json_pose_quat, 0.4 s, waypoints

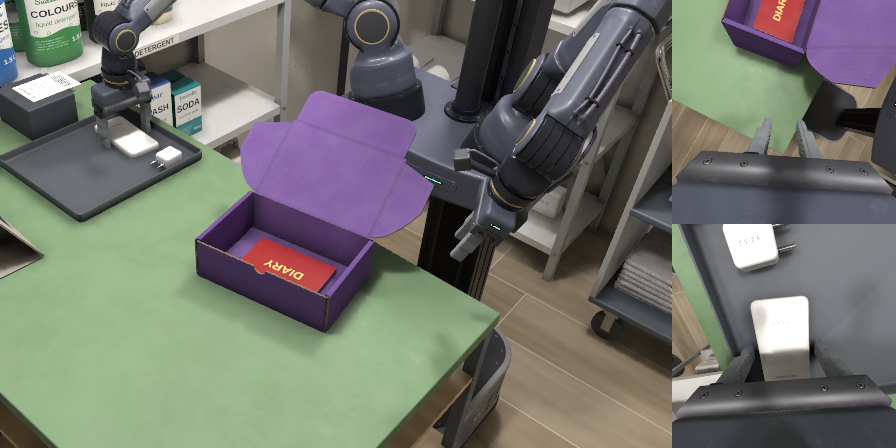R 464 -510 19, 0 0 -100, 100 -10 0, 86. L 420 249 147, 7 -37 -93, -91 -40 9, 34. Base. Camera 1268 599 881, -64 -44 -63, -62 78 8
{"right": {"position": [0.464, -0.510, 0.019], "rotation": [0.003, 0.741, 0.672, 0.000], "gripper": 0.086}, "left": {"position": [0.420, 0.249, 0.147], "rotation": [0.138, 0.825, -0.532, 0.129], "gripper": 0.034}, "base": [0.000, 0.000, 0.000]}

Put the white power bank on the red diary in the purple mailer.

{"right": {"rotation": [0.003, 0.741, 0.671, 0.000], "gripper": 0.049}}
